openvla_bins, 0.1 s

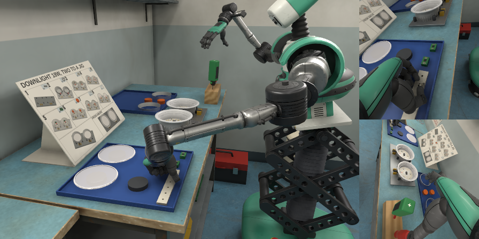R 195 -369 1406, -1 93 36, -72 24 -65, 96, tips 15 -37 106, 21 129 107, 4 131 108, -13 131 104, -31 124 84. L -18 167 784, 33 81 48, 43 33 -84, 5, tips 17 -32 107, 18 -61 108, 6 -43 74, -10 -40 66, -21 -39 59. Base. Camera 1229, 0 -93 -36

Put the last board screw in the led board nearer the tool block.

128 128 128 128 128 128 255 128 128 128 128 128 128 128 128 128 128 128 128 128 128 128 129 128 128 128 128 128 13 128 128 128 128 128 128 128 128 128 128 128 128 128 128 128 128 128 128
